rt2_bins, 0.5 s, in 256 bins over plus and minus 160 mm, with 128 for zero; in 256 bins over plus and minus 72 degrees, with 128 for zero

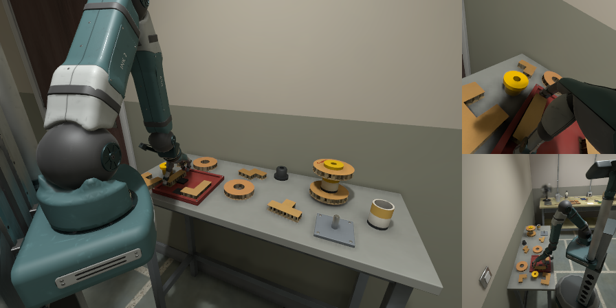R 297 362 30, -13 21 -97, 82 58 2, 96, tips 15 -18 121, 21 107 124, 5 111 123. Base. Camera 113 -414 439, 45 81 -38, 87 -49 -1

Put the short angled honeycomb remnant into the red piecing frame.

0 128 128 142 128 128 128 0 128 129 128 128 128 128 128 128 128 128 128 128
